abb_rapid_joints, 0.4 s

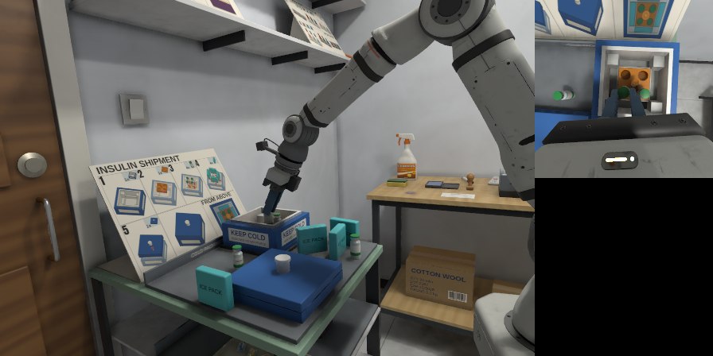R joints 21 19 106 13 30 156, 618 -189 112, 44 -5 -90, -12 -99 0, 19. Torso joints 401. Camera 331 578 333, 35 -92 -17, -94 -34 -7
MoveAbsJ [21.1,19.5,105.7,12.5,29.8,156.1], vmax, fine, tool0;
g_MoveTo 19.4;
Set_torso [400.8];

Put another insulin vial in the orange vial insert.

MoveAbsJ [20.9,20.9,107.2,13.1,27.0,155.9], vmax, fine, tool0;
g_MoveTo 0.4;
